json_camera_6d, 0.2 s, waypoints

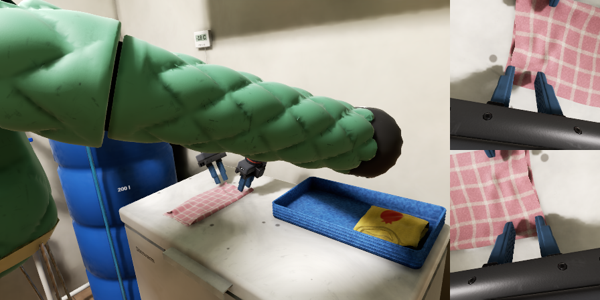R 70 129 1114, -23 79 57, 69 -28 66, 30. L -15 112 1190, 40 92 -2, -69 29 -66, 30. Base. Camera 504, -10 -95 -31
{"right": {"position": [0.070, 0.129, 1.114], "rotation": [-0.685, -0.547, 0.482, 0.692, -0.284, 0.663], "gripper": 0.030}, "left": {"position": [-0.015, 0.112, 1.190], "rotation": [0.602, -0.276, -0.749, -0.693, 0.286, -0.662], "gripper": 0.030}, "base": [0.000, 0.000, 0.000]}

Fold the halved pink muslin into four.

{"right": {"position": [0.071, 0.137, 1.117], "rotation": [-0.685, -0.546, 0.481, 0.692, -0.284, 0.663], "gripper": 0.030}, "left": {"position": [-0.014, 0.121, 1.191], "rotation": [0.601, -0.277, -0.749, -0.693, 0.286, -0.662], "gripper": 0.030}, "base": [0.000, 0.000, 0.000]}
